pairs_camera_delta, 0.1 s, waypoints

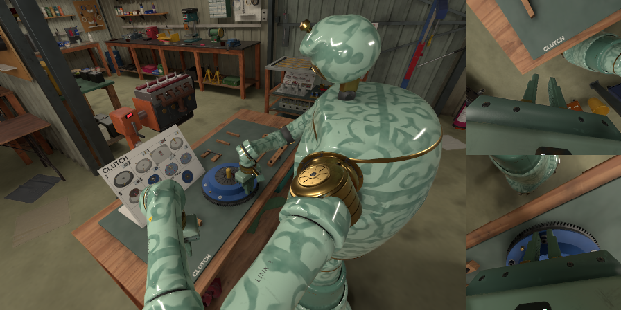R 71 153 942, 7 80 59, -72 45 -52, 15. L -133 261 576, 7 80 59, 97 -18 14, 21. Base. Camera 750, -7 -80 -59

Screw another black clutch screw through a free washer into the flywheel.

R: position x=+3 y=+0 z=-2 rotation rx=-0.5 ry=-0.2 rz=+0.0 grip=-1 | L: position x=+0 y=+1 z=+0 rotation rx=+0.0 ry=+0.0 rz=+0.0 | base forward=+0 left=+0 turn_left=+0.0
